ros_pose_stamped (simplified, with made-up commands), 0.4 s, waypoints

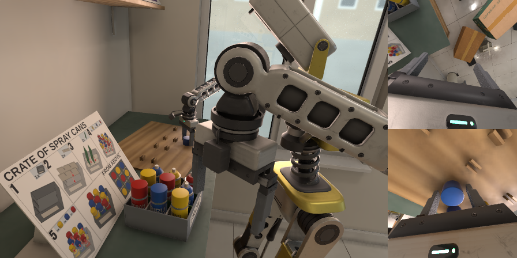R 330 -429 26, -1 0 -100, 36 -93 0, 63. L 386 395 308, 0 0 -100, -57 82 0, 110. Base. Camera 496 709 566, -15 -91 -38, -99 14 6
right_pose: {position: {x: 0.3299, y: -0.4290, z: 0.0263}, orientation: {x: 0.983, y: 0.184, z: -0.003, w: 0.002}}
right_gripper: {position: 0.0628}
left_pose: {position: {x: 0.3857, y: 0.3946, z: 0.3084}, orientation: {x: -0.296, y: 0.955, z: 0.000, w: 0.001}}
left_gripper: {position: 0.1100}
base: {forward: 0.0000, left: 0.0000, turn_left: 0.000}

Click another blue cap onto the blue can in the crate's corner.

right_pose: {position: {x: 0.3298, y: -0.4290, z: 0.0266}, orientation: {x: 0.983, y: 0.183, z: -0.003, w: 0.002}}
right_gripper: {position: 0.0308}
left_pose: {position: {x: 0.3859, y: 0.3944, z: 0.3083}, orientation: {x: -0.296, y: 0.955, z: 0.000, w: 0.001}}
